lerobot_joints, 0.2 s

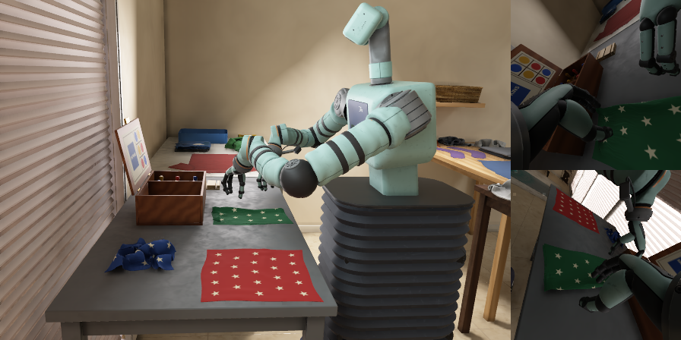R joints 16 59 -24 135 78 -72 25, 358 -171 86, -4 9 -100, 63 77 5, 39, tips 12 13 104, 18 66 105, 3 65 105. L joints 65 25 -61 96 64 -70 51, 479 -83 87, -3 -9 -100, -65 76 -5, 39, tips 13 -14 105, 18 -65 106, 3 -65 105. Torso joints 217. Base. Camera 512 1197 478, -7 -97 -24, -100 7 3
{"right_j1.pos": 16.1, "right_j2.pos": 58.8, "right_j3.pos": -23.7, "right_j4.pos": 135.1, "right_j5.pos": 78.4, "right_j6.pos": -72.1, "right_j7.pos": 25.4, "right_grip.pos": 49, "right_thumb_x.pos": 12.3, "right_thumb_y.pos": 13.5, "right_thumb_z.pos": 104.3, "right_index_x.pos": 18.0, "right_index_y.pos": 65.6, "right_index_z.pos": 105.2, "right_middle_x.pos": 3.1, "right_middle_y.pos": 65.5, "right_middle_z.pos": 105.3, "left_j1.pos": 64.7, "left_j2.pos": 25.0, "left_j3.pos": -60.9, "left_j4.pos": 96.2, "left_j5.pos": 64.0, "left_j6.pos": -69.8, "left_j7.pos": 50.6, "left_grip.pos": 49, "left_thumb_x.pos": 12.7, "left_thumb_y.pos": -13.7, "left_thumb_z.pos": 104.6, "left_index_x.pos": 17.9, "left_index_y.pos": -65.4, "left_index_z.pos": 105.6, "left_middle_x.pos": 3.3, "left_middle_y.pos": -65.4, "left_middle_z.pos": 105.3, "t1.pos": 216.7, "forward.pos": 0.0, "left.pos": 0.0, "turn_left.pos": 0.0}

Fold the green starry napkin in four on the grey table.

{"right_j1.pos": 15.2, "right_j2.pos": 57.7, "right_j3.pos": -22.8, "right_j4.pos": 136.2, "right_j5.pos": 73.3, "right_j6.pos": -73.7, "right_j7.pos": 35.3, "right_grip.pos": 49, "right_thumb_x.pos": 12.5, "right_thumb_y.pos": 13.6, "right_thumb_z.pos": 104.3, "right_index_x.pos": 17.9, "right_index_y.pos": 65.7, "right_index_z.pos": 105.1, "right_middle_x.pos": 3.2, "right_middle_y.pos": 65.5, "right_middle_z.pos": 105.3, "left_j1.pos": 62.0, "left_j2.pos": 27.1, "left_j3.pos": -60.0, "left_j4.pos": 102.4, "left_j5.pos": 59.8, "left_j6.pos": -75.7, "left_j7.pos": 63.2, "left_grip.pos": 49, "left_thumb_x.pos": 12.8, "left_thumb_y.pos": -13.4, "left_thumb_z.pos": 104.6, "left_index_x.pos": 17.9, "left_index_y.pos": -65.9, "left_index_z.pos": 105.6, "left_middle_x.pos": 3.3, "left_middle_y.pos": -65.4, "left_middle_z.pos": 105.3, "t1.pos": 216.7, "forward.pos": 0.0, "left.pos": 0.0, "turn_left.pos": 0.0}
